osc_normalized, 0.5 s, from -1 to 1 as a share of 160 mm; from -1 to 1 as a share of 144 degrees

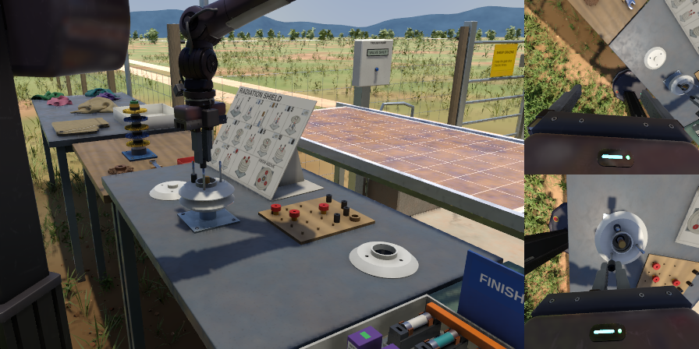R 318 -150 173, 0 0 -100, 90 -43 0, 13. L 462 318 443, 0 0 -100, 0 -100 0, 110. Base. Camera -511 -593 440, 89 32 -32, 34 -94 0

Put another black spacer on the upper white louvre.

[0.001, 0.001, -0.036, 0.000, 0.000, 0.000, 1.00, 0.000, 0.000, 0.000, 0.000, 0.000, 0.000, -1.00, 0.000, 0.000, 0.000]
